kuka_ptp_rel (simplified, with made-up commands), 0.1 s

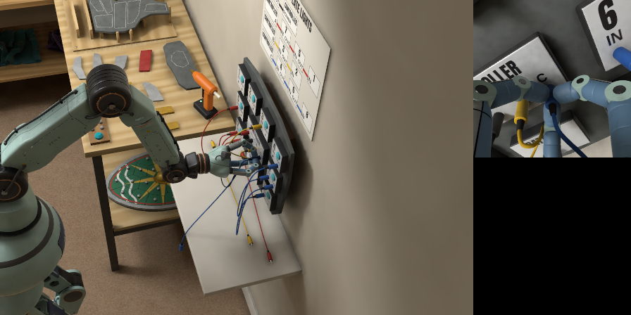R joints 3 40 115 1 -66 150, 678 -44 1055, 99 -8 -7, -10 -49 -86, 7, tips 0 -12 132, 9 5 131, -11 6 133. Torso joints 304. Base. Camera 168 -1186 2425, 24 63 -74, 95 -31 5

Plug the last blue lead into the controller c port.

PTP_REL {A1 0.05, A2 -0.20, A3 0.47, A4 -0.05, A5 -0.31, A6 0.03}
GRIP(0.0)
SET_thumb({thumb_x 0.0, thumb_y -10.0, thumb_z 6.1})
SET_index({index_x 13.0, index_y 7.0, index_z 9.1})
SET_middle({middle_x -12.0, middle_y 6.9, middle_z 10.1})
